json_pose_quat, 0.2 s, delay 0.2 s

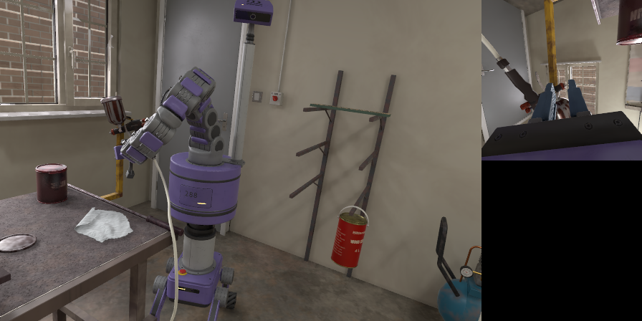R 267 -290 1023, -74 -62 -25, 66 -74 -13, 25. Base. Camera 1438 318 1351, -96 -10 -24, -13 98 11
{"arm": {"position": [0.267, -0.290, 1.023], "rotation": [0.169, 0.724, 0.322, -0.587], "gripper": 0.025}, "base": [0.000, 0.000, 0.000]}

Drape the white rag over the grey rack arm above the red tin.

{"arm": {"position": [0.322, -0.270, 0.987], "rotation": [0.130, 0.809, 0.352, -0.452], "gripper": 0.028}, "base": [0.000, 0.000, -0.001]}
